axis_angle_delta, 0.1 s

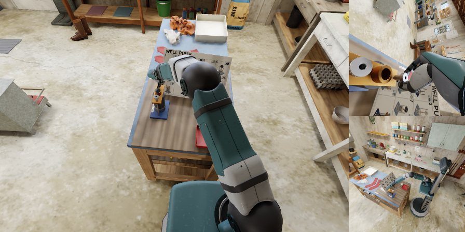R 717 340 216, 37 -23 -90, 53 85 1, 15, tips 15 26 124, 15 67 125, 7 45 63. Base. Head 6 56. Camera 11 180 925, 56 6 -83, 10 -100 0

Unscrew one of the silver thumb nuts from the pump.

position: 0.1 0.0 0.1; rotation: 0.41 0.54 -0.73 15.3; gripper: 2.5; thumb: 0.0 -0.7 0.0; index: 0.0 0.8 0.0; middle: 0.0 -0.1 0.5
base: 0.0 0.0 0.0
head: 0.0 -0.1
